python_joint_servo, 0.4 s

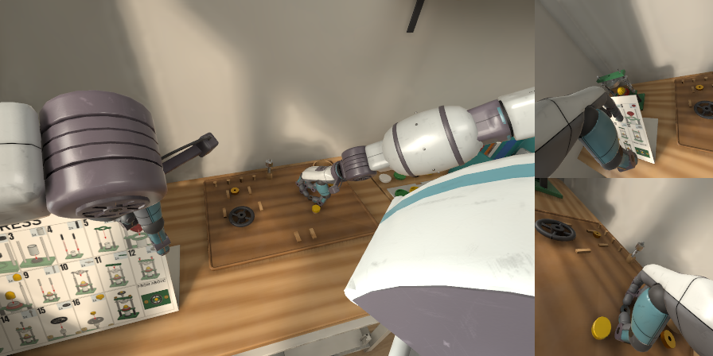R joints 91 107 -107 117 30 -21 63, 429 -636 7, 3 -1 -100, 98 -18 3, 6, tips 24 38 133, 27 74 135, 9 54 84. L joints 134 15 -98 130 67 -92 116, 500 -132 296, 0 0 -100, -100 1 0, 46, tips 21 -12 153, 21 -103 155, 8 -54 93. Torso joints 453. Base. Head -52 42. Camera 181 -66 637, 46 -59 -66, -79 -62 0
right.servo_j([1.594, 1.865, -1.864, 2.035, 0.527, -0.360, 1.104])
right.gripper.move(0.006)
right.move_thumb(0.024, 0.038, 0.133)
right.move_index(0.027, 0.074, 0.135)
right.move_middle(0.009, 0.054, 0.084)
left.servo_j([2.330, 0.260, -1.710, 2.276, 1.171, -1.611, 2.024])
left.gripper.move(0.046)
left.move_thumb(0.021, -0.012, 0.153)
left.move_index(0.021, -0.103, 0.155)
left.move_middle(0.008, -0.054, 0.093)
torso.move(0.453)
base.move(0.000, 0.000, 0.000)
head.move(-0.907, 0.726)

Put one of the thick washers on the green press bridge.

right.servo_j([1.561, 1.881, -1.814, 2.050, 0.575, -0.365, 1.066])
right.gripper.move(0.000)
right.move_thumb(0.025, 0.041, 0.132)
right.move_index(0.027, 0.070, 0.134)
right.move_middle(0.009, 0.055, 0.084)
left.move_thumb(0.022, -0.012, 0.153)
left.move_middle(0.008, -0.054, 0.092)
